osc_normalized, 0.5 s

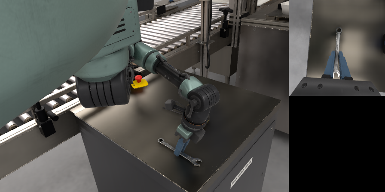R 276 -9 856, 0 34 -94, 100 -1 0, 13. Camera -175 -388 1420, 56 65 -51, 71 -70 -10

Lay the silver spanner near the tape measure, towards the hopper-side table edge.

[-0.002, -0.003, 0.193, 0.000, 0.000, 0.000, 1.00]
